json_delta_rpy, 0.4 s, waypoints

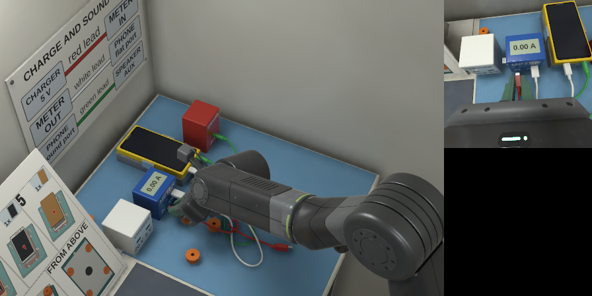R 638 -300 47, 60 -9 -79, -16 -99 -1, 11. Camera 321 405 1089, 20 -63 -75, -95 -31 0

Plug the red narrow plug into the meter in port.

{"arm": {"position": {"x": 3.7, "y": 0.2, "z": 0.7}, "rotation": {"roll": 0.5, "pitch": 0.1, "yaw": -0.5}, "grip": 0.00}}
